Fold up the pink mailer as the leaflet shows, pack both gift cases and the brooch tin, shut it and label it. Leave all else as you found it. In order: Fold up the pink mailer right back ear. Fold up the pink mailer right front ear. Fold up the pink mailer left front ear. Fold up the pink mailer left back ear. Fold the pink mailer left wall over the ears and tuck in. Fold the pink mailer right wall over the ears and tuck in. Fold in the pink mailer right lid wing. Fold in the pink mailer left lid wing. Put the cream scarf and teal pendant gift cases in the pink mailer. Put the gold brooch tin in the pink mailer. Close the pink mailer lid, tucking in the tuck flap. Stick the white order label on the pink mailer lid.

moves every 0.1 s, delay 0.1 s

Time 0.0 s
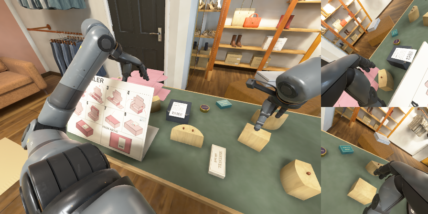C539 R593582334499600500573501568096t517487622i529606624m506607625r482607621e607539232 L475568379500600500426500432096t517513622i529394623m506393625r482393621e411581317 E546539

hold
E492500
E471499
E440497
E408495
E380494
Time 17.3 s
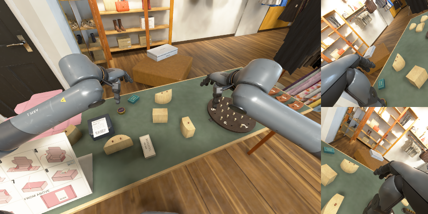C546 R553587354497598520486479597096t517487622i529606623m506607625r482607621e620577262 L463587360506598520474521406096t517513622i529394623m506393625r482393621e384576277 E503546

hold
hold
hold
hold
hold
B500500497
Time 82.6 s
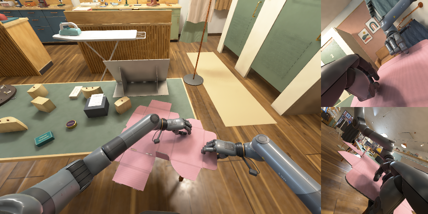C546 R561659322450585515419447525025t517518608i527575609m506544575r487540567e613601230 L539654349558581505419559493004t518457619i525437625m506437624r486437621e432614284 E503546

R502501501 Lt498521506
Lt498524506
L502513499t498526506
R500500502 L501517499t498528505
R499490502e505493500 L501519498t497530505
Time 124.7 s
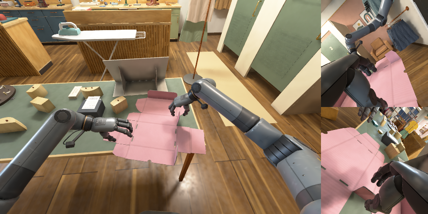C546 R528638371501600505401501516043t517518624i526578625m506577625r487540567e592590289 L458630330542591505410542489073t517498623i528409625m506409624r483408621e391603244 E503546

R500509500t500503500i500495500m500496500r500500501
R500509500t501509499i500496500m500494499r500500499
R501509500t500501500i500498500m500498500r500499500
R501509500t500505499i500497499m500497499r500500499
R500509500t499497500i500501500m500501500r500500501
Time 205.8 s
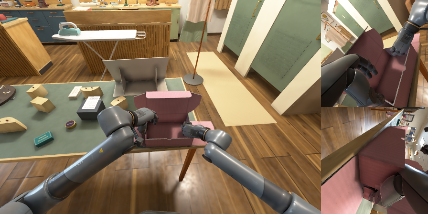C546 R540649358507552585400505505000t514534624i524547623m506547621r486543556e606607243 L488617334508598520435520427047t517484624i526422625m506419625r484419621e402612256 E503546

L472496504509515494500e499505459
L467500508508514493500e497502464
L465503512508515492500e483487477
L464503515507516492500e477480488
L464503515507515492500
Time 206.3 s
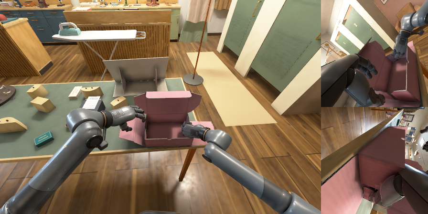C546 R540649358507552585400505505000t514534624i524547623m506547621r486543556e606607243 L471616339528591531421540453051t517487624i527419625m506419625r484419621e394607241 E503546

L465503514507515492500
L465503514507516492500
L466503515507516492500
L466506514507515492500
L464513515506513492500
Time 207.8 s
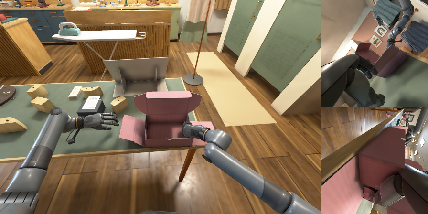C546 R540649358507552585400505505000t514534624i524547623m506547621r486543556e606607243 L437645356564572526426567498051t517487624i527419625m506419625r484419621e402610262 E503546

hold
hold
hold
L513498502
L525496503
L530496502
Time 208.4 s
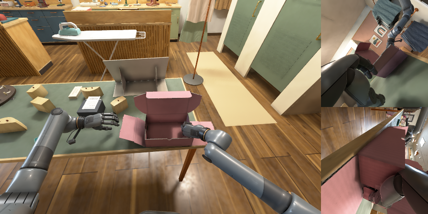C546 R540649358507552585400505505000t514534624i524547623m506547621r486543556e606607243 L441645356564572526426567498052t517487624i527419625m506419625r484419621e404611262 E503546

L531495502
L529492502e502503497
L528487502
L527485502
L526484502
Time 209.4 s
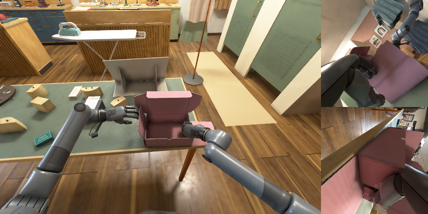C546 R540649358507552585400505505000t514534624i524547623m506547621r486543556e606607243 L471633357564572526426567498051t517487624i527419625m506419624r484419621e408615261 E503546

L528504502
L517504501i500498500
L507502501i500497500
Li500496500
hold
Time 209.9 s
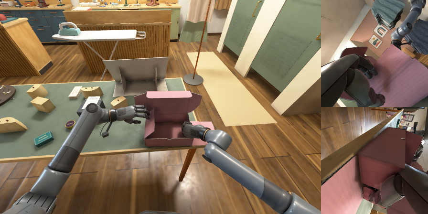C546 R540649358507552585400505505000t514534624i524547623m506547621r486543556e606607243 L480633358564572526426567498050t517487624i526421624m506419625r484419621e411616262 E503546

L502502501i500496500
R501506500501500500500 L511510502499501501500
R501506500500500500500 L519518503499501502500
R501507500500500501500 L517516503500500508500i500497501
R500507500499500501500 L511510502500500515500
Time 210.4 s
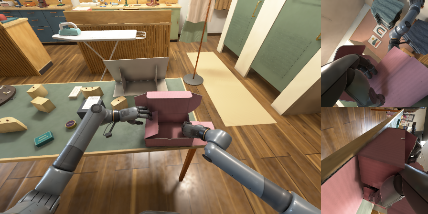C546 R540649358507553585400505505000t514534624i523547623m506547621r486543556e606607243 L485638358563573525424565498052t517487624i527418624m506419625r484419621e413617264 E503546

L506506502499500518500
L505506502499500518500i500501500
L505506502499500518500i500502500
L505507501499500518500i500502500
L503508501499500518500i500502500
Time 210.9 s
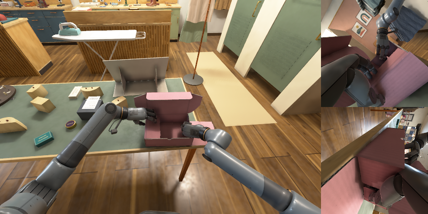C546 R540650358507554584400504505000t514534624i524547623m506547621r486543556e607607244 L487641359536590525407538499053t517487624i527417625m506419625r484419621e409612271 E503546

L500510501500500518500i500502500
L497512501500499518500i500502500
L495515501499499518500
L493521501499500518500i500502500
L492524501499500516500
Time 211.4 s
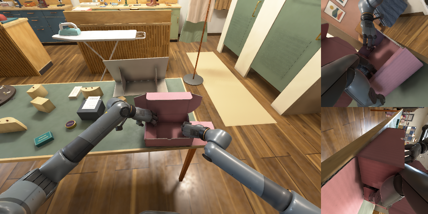C546 R540650358507554584400505505000t514534624i524547623m506547621r486543556e606607244 L485647358505597524400505498052t517487624i527418625m506419625r484419621e409608277 E503546

L494515501500500510500
L498503501
hold
L500500501
Li500502499
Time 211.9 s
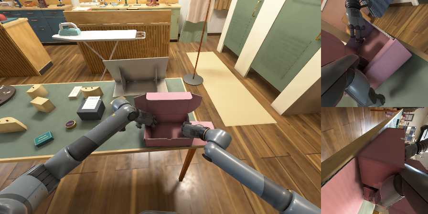C546 R540650358507554584400504505000t514534624i524547623m506547621r486543556e606607244 L483652358493597525400493498052t517487624i527419624m506419625r484419621e410608278 E503546

hold
Li500503500
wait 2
L500501502
Lt500495500i500501500m500505500r500505500
Li500499500
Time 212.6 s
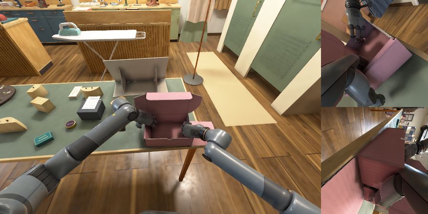C546 R540650358507554584400504505000t514534624i524547623m506547621r486543556e606607244 L483652358493597525400493498050t517486624i527419625m506420625r484420621e410608278 E503546

Li500499500m500505500r500505500
Lt500496500i500499500m500499500r500505500
Lt500496500i500501500r500505500
Lt500496500i500501500r500501500
Lt500496500r500499500
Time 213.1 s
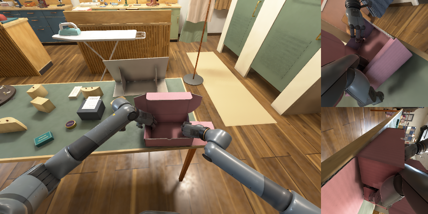C546 R540650358507554584400504505000t514534624i524547623m506547621r486543556e606607244 L483652359493597525400493498043t517479624i527419625m506420625r485425621e410608278 E503546

Lt500496500
hold
Lt500497500r500501500
Lt500497500
Lt500497500
Lt500497500
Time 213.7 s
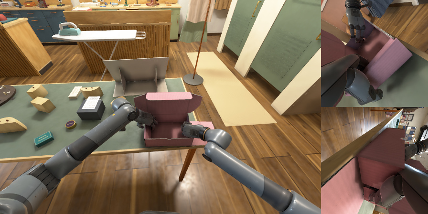C546 R540650358507554584400504505000t514534624i524547623m506547621r486543556e606607244 L483652359493597525400493498038t517474624i527419625m506420625r485424621e410608278 E503546

Lt500497500
hold
Lt500498500
Lt500498500
Lt500497500
hold
Lt500497500
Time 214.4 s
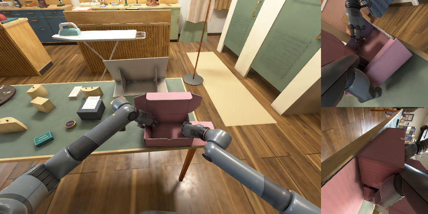C546 R540650358507554584400504505000t514534624i524547623m506547621r486543556e606607244 L483652359493597525400493498033t517469624i527419625m506420625r485424621e410608278 E503546

Lt500497500
hold
Lt500497500
hold
Lt500497500
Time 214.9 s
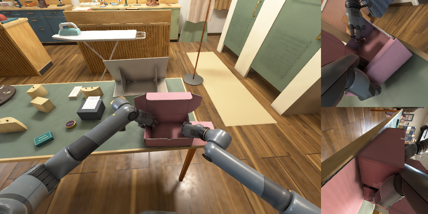C546 R540650358507554584400504505000t514534624i524547623m506547621r486543556e606607244 L483652359493597525400493498028t517464624i527419625m506420625r485424621e410608278 E503546

Lt500497500
Lt500497500
Lt499497500
Lt500501500m500501500
Lt501491496i499507499m500504499r500502499
Lt503481491i499513498m500507498r500504499
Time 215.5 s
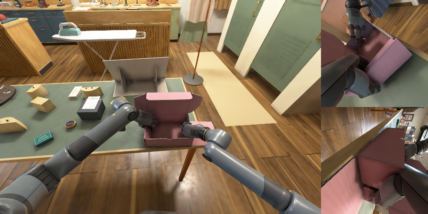C546 R540650358507554584400504505000t514534624i524547623m506547621r486543556e606607244 L483652359493597525400493498024t517461623i527420625m506421625r485424621e410608278 E503546

L500501501t503475488i499516498m500508498r500505499
L501500500503500500500i499511498
L503499499509500500500t503480491i499508499m500504500r500503500
L503498498514500500500i500507499m500503500
L502498497516500499500t503482492m500503500r500502500
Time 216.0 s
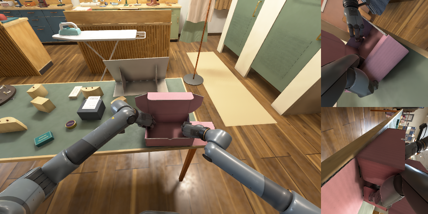C546 R540650358507554584400504505000t514534624i524548623m506547621r486543556e607607244 L482652359493593536400493497005t517452620i526431623m506429623r485429620e408609274 E503546

L502499498516500499500t504481491i500508498m500504499r500503500
L502499498516500500500
L502499498516500501500t504481491i499509499m500505499r500504499
R501505500 L502500498516500501500
L502500498516501500500
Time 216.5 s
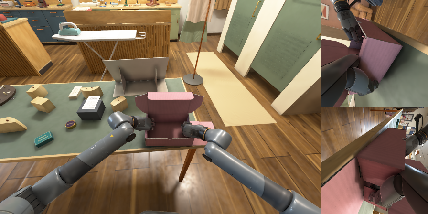C546 R540650358506554584400504505000t514534624i524548623m506547621r486543556e607607244 L482651358493580560400495495005t517452621i526431624m506430624r485430621e405613262 E503546

L502500499515501500500t503478489i499510497m500505498
L502501499513501500500m500505498
L501504499511501500500t501477489
L501506499510501500500t501476488i500508498m500504499
L500508499510502500500
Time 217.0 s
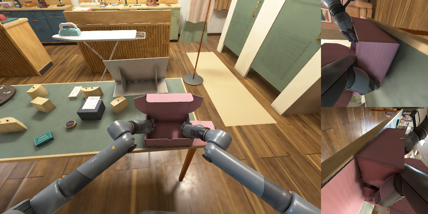C546 R540649358506553584400504505000t514534624i524547623m506547620r486543556e606607244 L482650358492570571400496493005t519453623i525433624m506432623r485432620e407616256 E503546

L500509499510502500500
L500511499511502501500t502475487i499509497m500504499r500502500
L500512499512502501500
L500514499513503500500r500502500
L499515499514503500500r500503500
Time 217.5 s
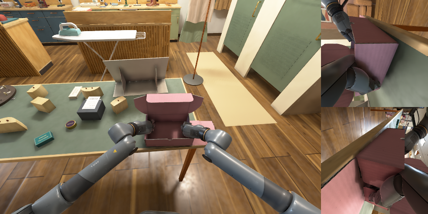C546 R540649358507553584400504505000t514534624i524547623m506547620r486543556e606607244 L482650358492566574400496492005t520454623i525434623m506433623r486432621e408617254 E503546

L499517499516503501500
L499518499515503501500r500503499
Lr500503499
L497520499
hold
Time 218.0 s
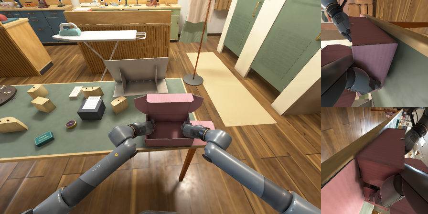C546 R540649358507553584400505505000t514534624i524548623m506546620r486543556e606607244 L483649359492563578400498492005t521456624i525435623m506434623r486434621e410618252 E503546

hold
Rt503515496i499493497m500495498 L499515500507503506500
R501503503499500500500t501500500i500499500m500499500 L500510500504503509500
R503487502493500500500t500499500i500501500m500501500 L501508501506503505500
R506467499488501500500t500499500i500502500m500502500e520473517
R509458498485501500500t499499499i500504500m500502499e523464521 Li499509498
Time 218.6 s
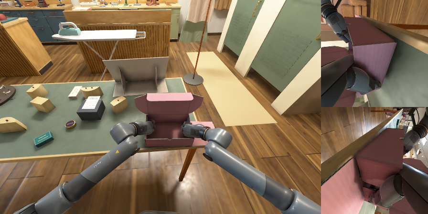C546 R541646357507560580400505505001t514531624i524548623m506548621r486543556e611601247 L483650358489565575401490494004t521454623i525433623m506433623r486435620e409617253 E503546

R511461497483500501500t499498499m500502499e523459521 Lt500475487m500503499
R515471497483499502500t501494499i501512501m500512502r500499504e521458517
R517479496483498504500t502491500i502518502m500518504r500499505e517461513 L498507500505500501500
R520483496483498505500t502490500i501514500m500518503r500499505
R521485496484498505500t502495500i501512500m500513502r500499505
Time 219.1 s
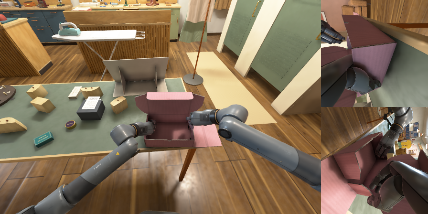C546 R548631354503581558400502502024t515523624i525564625m506563623r487542560e621581255 L483650358489563577401490494004t521454623i525433623m506433623r486434620e410618253 E503546

R522486497484497505500r500499505
R522489497483497505500r500499504
R523493496483498505500i500502500
R524498496483499504500r500500501
R525503496483499503500
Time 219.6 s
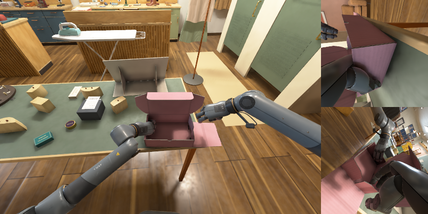C546 R560626350492595531400493498036t517520623i526573625m506573625r487540566e622574258 L483650358489562577401490494004t521454623i525433623m506433623r486434620e410618253 E503546

R525505497483498503500
R525507496483498503500
R522508496484498502500
R514505498490499501500
R504502500496500500500
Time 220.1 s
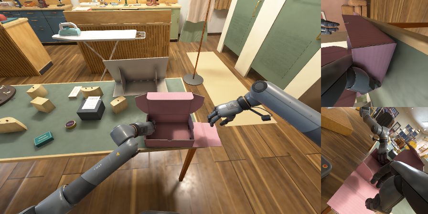C546 R573629346486599501401486498036t517520623i526573625m506573625r487540566e620576264 L483650358489563577401490494004t521454623i525433623m506433623r486434620e410618253 E503546

hold
hold
hold
hold
R499501500
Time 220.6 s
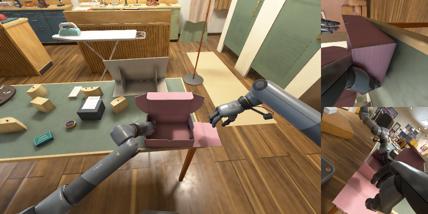C546 R573629346486599500401486498036t517520623i526573625m506573625r487540566e619576264 L483650358489563577401490494004t521454623i525433623m506433623r486434620e410618253 E503546

hold
R499500500
hold
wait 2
Rt500499500i500502500
Rt500492501i501510502m500491495
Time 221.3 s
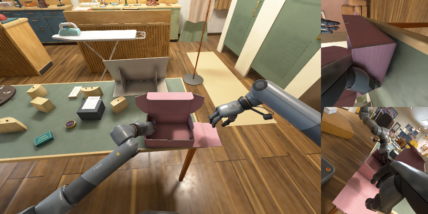C546 R573629346486599500401486498037t517520623i526574625m506573625r487540566e620575264 L483650358489563577401490494004t521454623i525433623m506433623r486434620e410618253 E503546

Rt500481501i502521502m500476478
Rt500476500i502523500m500475463
Rt501477498i502520497m500483461
Rt500484497m500494477
Rt500492498m500499489
